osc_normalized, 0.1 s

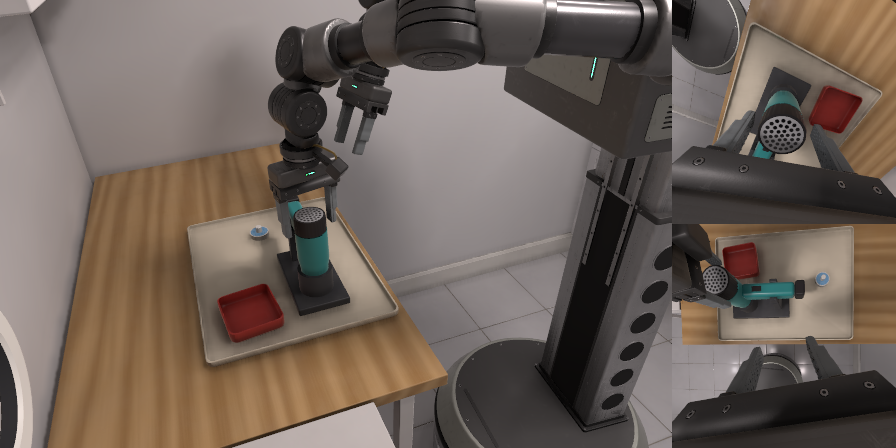R 475 -140 1043, 36 10 -93, 28 -96 0, 60. L 590 5 968, 0 0 -100, 96 29 0, 78. Base. Camera 690 741 1443, -16 -82 -55, -97 23 -6

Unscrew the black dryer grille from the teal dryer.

[0.000, 0.000, 0.000, 0.000, 0.000, 0.000, -0.08, 0.000, -0.003, 0.000, 0.000, 0.000, 0.000, 0.31, 0.000, 0.000, 0.000]
